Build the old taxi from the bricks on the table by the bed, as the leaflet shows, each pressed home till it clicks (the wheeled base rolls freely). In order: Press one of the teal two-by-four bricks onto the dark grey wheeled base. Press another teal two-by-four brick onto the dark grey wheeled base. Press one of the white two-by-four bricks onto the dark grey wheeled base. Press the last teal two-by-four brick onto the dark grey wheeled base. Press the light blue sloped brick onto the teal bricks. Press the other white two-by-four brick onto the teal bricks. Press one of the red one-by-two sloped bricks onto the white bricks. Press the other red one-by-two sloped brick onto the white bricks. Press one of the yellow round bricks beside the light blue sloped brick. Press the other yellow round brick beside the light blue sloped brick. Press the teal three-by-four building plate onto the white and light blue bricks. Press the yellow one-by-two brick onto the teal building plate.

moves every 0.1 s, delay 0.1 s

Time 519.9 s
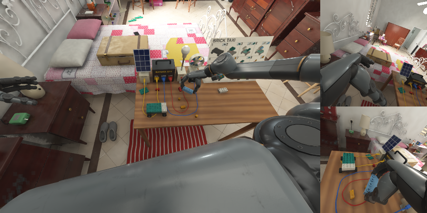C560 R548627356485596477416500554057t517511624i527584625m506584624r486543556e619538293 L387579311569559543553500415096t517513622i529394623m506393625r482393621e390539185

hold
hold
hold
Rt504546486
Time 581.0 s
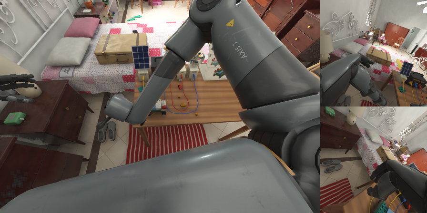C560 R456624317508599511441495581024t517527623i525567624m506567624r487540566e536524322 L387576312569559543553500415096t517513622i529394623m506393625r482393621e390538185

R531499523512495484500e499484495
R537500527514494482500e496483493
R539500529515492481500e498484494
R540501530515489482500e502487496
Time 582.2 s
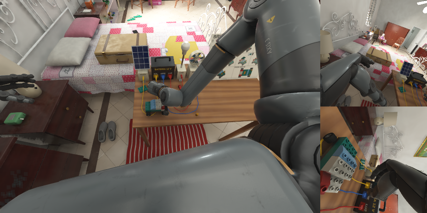C560 R505627358515566573402498522028t517525623i526569624m506569624r487540566e581524321 L387576311569559543553500415096t517513622i529394623m506393625r482393621e390538185

R528505523493482500500
R518503514495492500500
R507501509495496500500
R501500506495495501500
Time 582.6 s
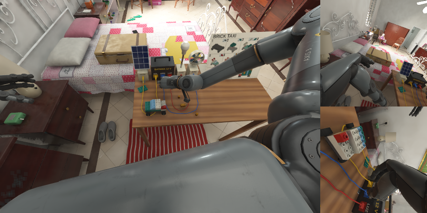C560 R515629367499572569400499500028t517525623i526569624m506569624r487540566e597530314 L387576311569559543553500415096t517513622i529394623m506393625r482393621e390538185

R502499505496495501500
R508501506497497500500
R503503506496496500500e520533487
R502503506496496500500e524545482
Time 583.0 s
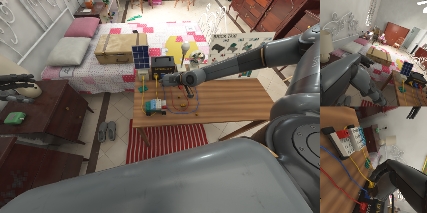C560 R517629369496575566400499494028t517525623i526569624m506569624r487540566e603535311 L387576312569559543553500415096t517513622i529394623m506393625r482393621e390538185

R511500509497497499500e522542478
R513498509498497499500e516529482
R510500507498497499500
R510501511494495499500
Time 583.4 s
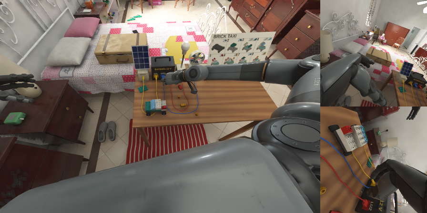C560 R521630372494579561401501489028t517525623i526569624m506569624r487540566e612551303 L387575312569559543553500415096t517513622i529394623m506393625r482393621e390539185

R521504524485491497500
R532506533477488496500
R532506533476489496500
R528508529478491495500
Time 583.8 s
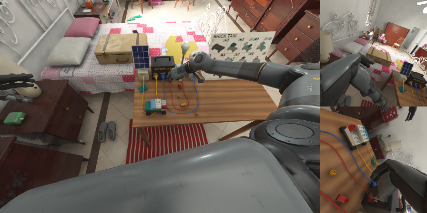C560 R531632382490592538403500475028t517525623i526569624m506569624r487540566e605560308 L387575312569559543553500415096t517513622i529394623m506393625r482393621e390538185

R518514518485494495500
R508518508493497497500
R503514502
R502505500
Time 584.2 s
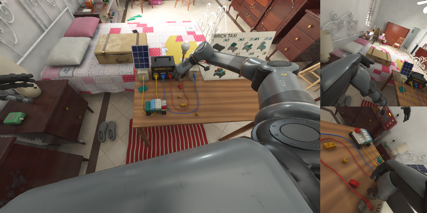C560 R538638388492598520406499467028t517525623i526569624m506569624r487540566e595565314 L387575311569559543553500415096t517513622i529394623m506393625r482393621e390538185

hold
hold
hold
hold
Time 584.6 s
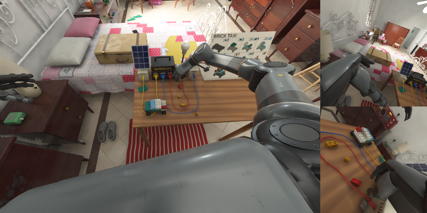C560 R538639388493598520406500467028t517525623i526569624m506569624r487540566e594565314 L387575312569559543553500415096t517513622i529394623m506393625r482393621e390538185

R500500500
hold
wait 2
R503507492
R507514485499499500500
